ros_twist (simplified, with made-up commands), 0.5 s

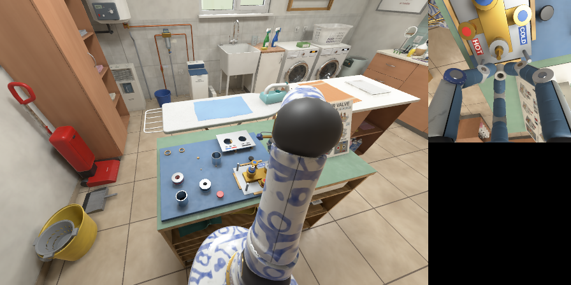R 413 -250 155, 0 0 -100, 72 -69 0, 13, tips 0 -14 146, 13 8 146, -13 7 146. Base. Camera 20 130 685, 71 -18 -68, -25 -97 0

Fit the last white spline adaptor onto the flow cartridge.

twist: {linear: {x: 0.001, y: 0.019, z: -0.024}, angular: {x: -0.02, y: -0.03, z: 0.00}}
gripper: {position: 0.000}
thumb: {thumb_x: 0.000, thumb_y: 0.000, thumb_z: 0.000}
index: {index_x: 0.000, index_y: 0.000, index_z: 0.000}
middle: {middle_x: 0.000, middle_y: 0.000, middle_z: 0.000}
cmd_vel: {linear: {x: 0.000, y: 0.000}, angular: {z: 0.000}}
